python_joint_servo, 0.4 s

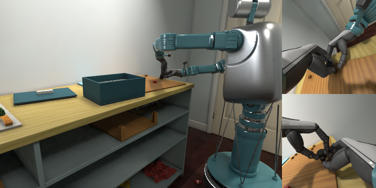R joints 66 -4 -84 74 -16 -46 152, 581 222 830, 28 89 -37, 95 -30 0, 23, tips 15 30 123, 24 70 126, 7 66 125. L joints 100 54 -92 90 106 -51 -30, 582 232 860, -1 -1 -100, -53 85 0, 17, tips 15 -31 123, 23 -61 124, 6 -65 125. Torso joints 198. Base. Camera -435 1174 1068, 78 -56 -27, -58 -81 2
right.servo_j([1.152, -0.075, -1.462, 1.297, -0.275, -0.798, 2.655])
right.gripper.move(0.023)
right.move_thumb(0.015, 0.030, 0.123)
right.move_index(0.024, 0.070, 0.126)
right.move_middle(0.007, 0.066, 0.125)
left.servo_j([1.739, 0.949, -1.612, 1.566, 1.855, -0.897, -0.519])
left.gripper.move(0.017)
left.move_thumb(0.015, -0.031, 0.123)
left.move_index(0.023, -0.061, 0.124)
left.move_middle(0.006, -0.065, 0.125)
torso.move(0.198)
base.move(0.000, 0.000, 0.000)

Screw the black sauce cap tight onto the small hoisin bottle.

right.servo_j([1.145, -0.082, -1.460, 1.284, -0.296, -0.785, 2.667])
right.gripper.move(0.043)
right.move_thumb(0.015, 0.020, 0.124)
right.move_index(0.024, 0.077, 0.125)
right.move_middle(0.007, 0.077, 0.125)
left.servo_j([1.651, 0.918, -1.519, 1.374, 2.096, -0.994, -0.712])
left.gripper.move(0.002)
left.move_thumb(0.014, -0.047, 0.118)
left.move_index(0.023, -0.057, 0.123)
left.move_middle(0.006, -0.054, 0.120)
